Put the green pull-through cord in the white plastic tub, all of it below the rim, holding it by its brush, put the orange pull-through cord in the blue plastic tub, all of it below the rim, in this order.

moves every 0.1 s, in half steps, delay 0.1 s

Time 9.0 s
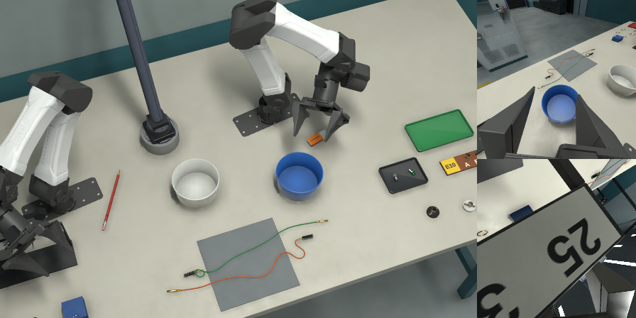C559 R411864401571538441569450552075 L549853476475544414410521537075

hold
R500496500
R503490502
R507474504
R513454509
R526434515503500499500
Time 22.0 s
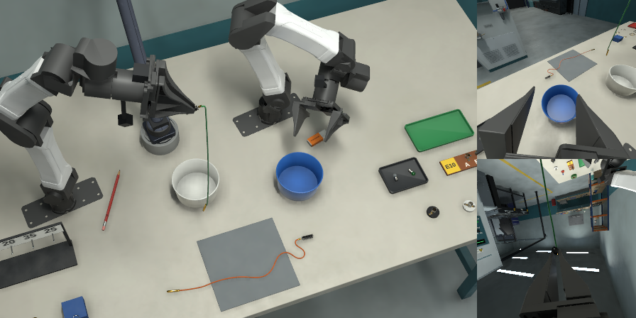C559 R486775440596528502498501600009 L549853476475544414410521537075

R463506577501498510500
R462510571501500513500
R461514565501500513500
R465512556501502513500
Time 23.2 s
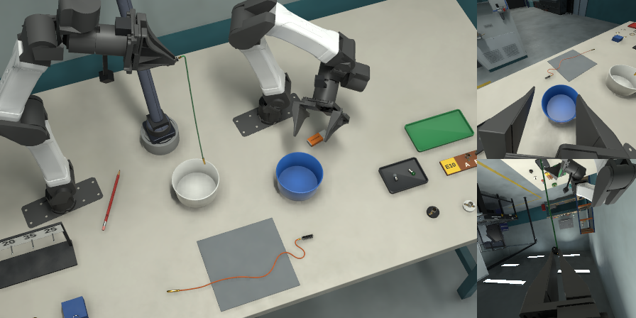C559 R476774465594533510489501599009 L549853476475544414410521537075

hold
hold
hold
hold
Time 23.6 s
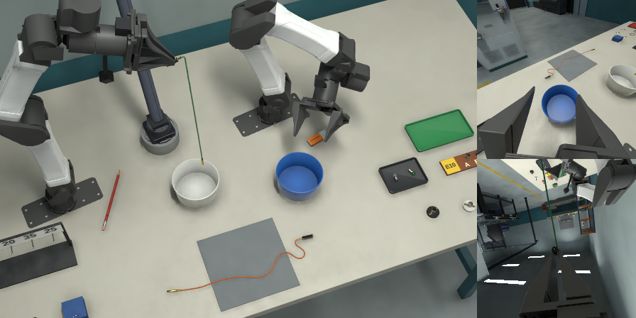C559 R476774465594533510489501599009 L549853476475544414410521537075

hold
hold
hold
hold
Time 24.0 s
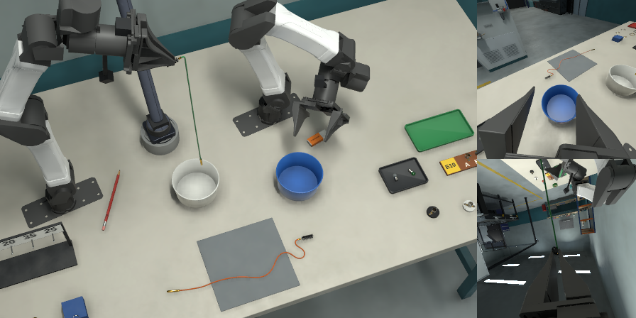C559 R476774465594533510489501599009 L549853476475544414410521537075

hold
hold
hold
hold
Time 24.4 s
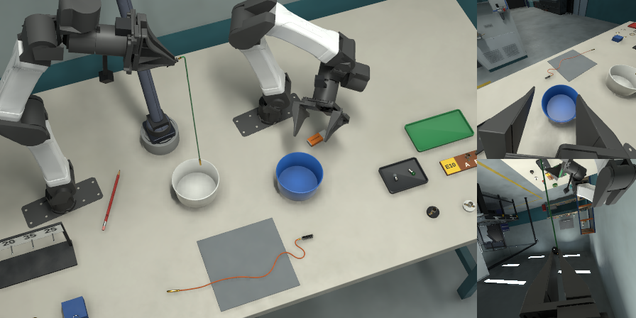C559 R476774465594533510489501599009 L549853476475544414410521537075

hold
hold
hold
hold
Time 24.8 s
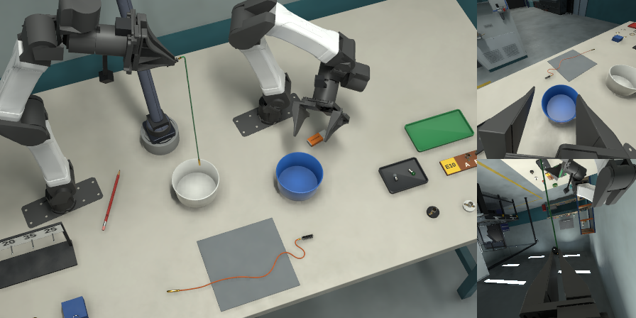C559 R476774465594533510489501599009 L549853476475544414410521537075

hold
hold
hold
hold
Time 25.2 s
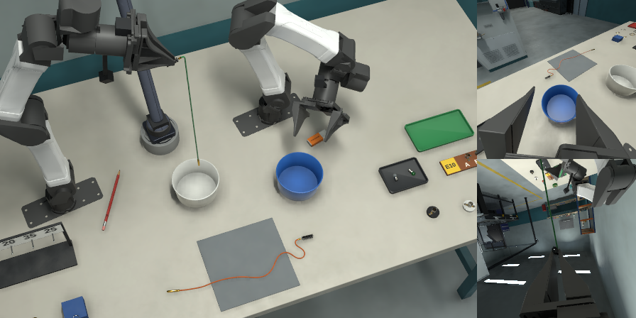C559 R476774465594533510489501599009 L549853476475544414410521537075

R498512496501502506500
R494520494502502508500
R488536492500502514500
R482552491501502520500
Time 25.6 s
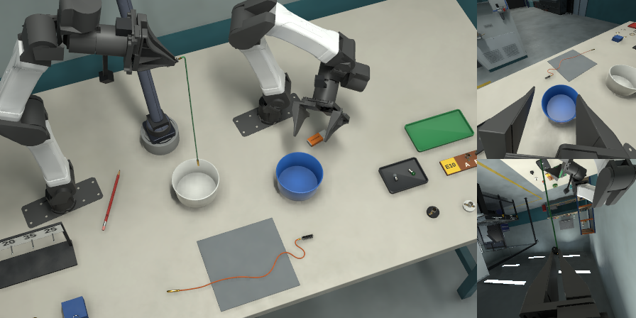C559 R476775464594534509490501599009 L549853476475544414410521537075

R475570491499500526500
R469586492501500532500
R467596495499498533500
R468600498501498532500
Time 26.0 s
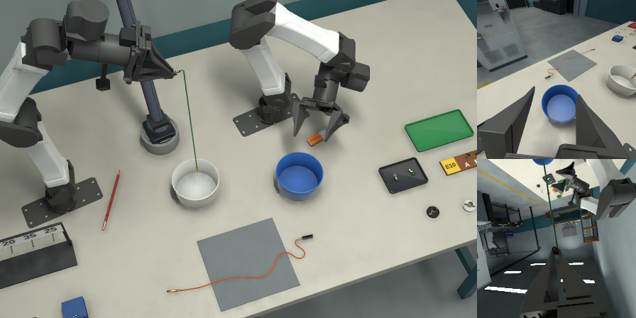C559 R474783462590544507491501600009 L549853476475544414410521537075

R473600501501498527500
R483596503501498520500
R497588505502498511500
R507584504502500504500
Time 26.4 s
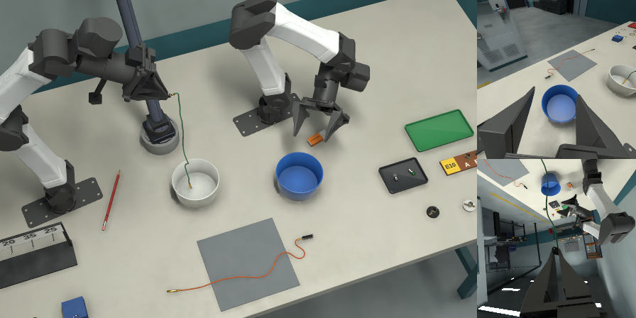C559 R469800461580559507490501600009 L549853476475544414410521537075

R514580504503500499500
R517578507502500497500
R522578507502500497500
R523580506
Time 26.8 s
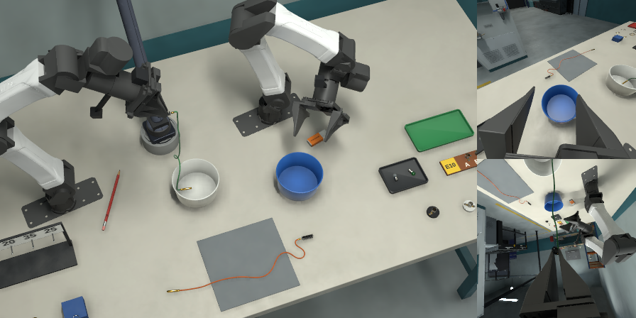C559 R467813462576565507490501600009 L549853476475544414410521537075

R522586503502500494500
R522592503
R522598503
R524604504502500489500
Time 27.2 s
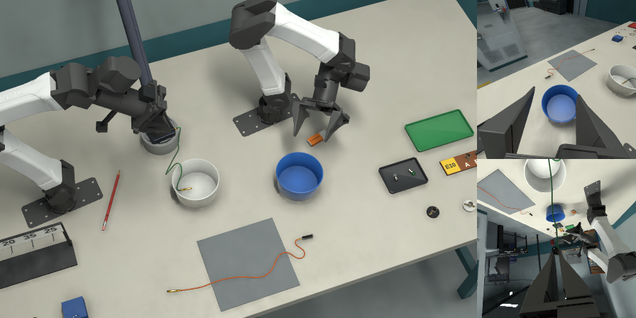C559 R468831462573568507490501600009 L549853476475544414410521537075

R526604505502500489500
R530604506501500491500
R537602506502500497500
R543598504501500506500
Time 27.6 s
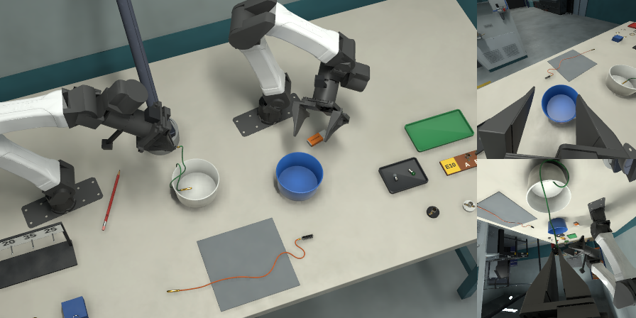C559 R468847462572569507490501600009 L549853476475544414410521537075

R552596506500500514500
R557596509499498526500
R558598510499498533500
R555598511499498538500
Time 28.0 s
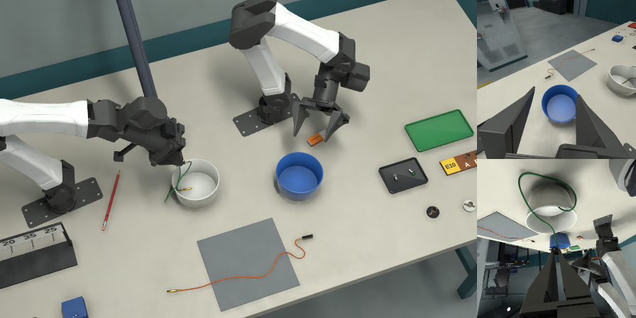C559 R472866462564576505491501600009 L549853476475544414410521537075

R548592508499500533500
R537588506499500531500
R526578505500500522500
R518564505500500514500
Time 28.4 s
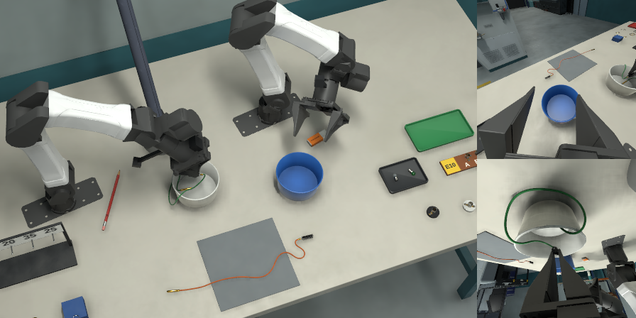C559 R479882463547588504490501600009 L549853476475544414410521537075

R513546506502500508500
R511530505
R509516504
hold
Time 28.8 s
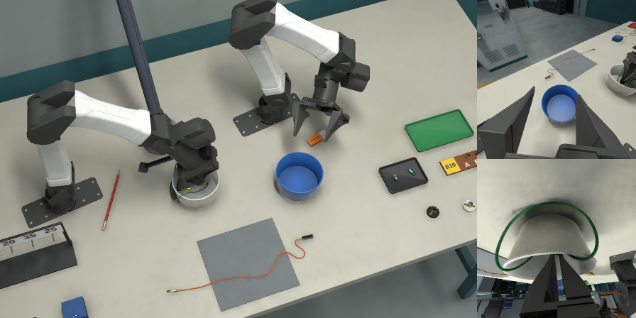C559 R480890463540592503490501600009 L549853476475544414410521537075

R507504504
hold
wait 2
R502492504
R501478503
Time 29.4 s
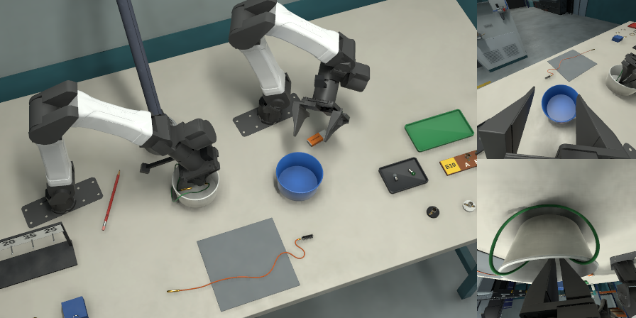C559 R481891463540591503490501600009 L549853476475544414410521537075

R498458503502500497500
R492436502503500492500
R481418499502500487500
R471408500503500481500
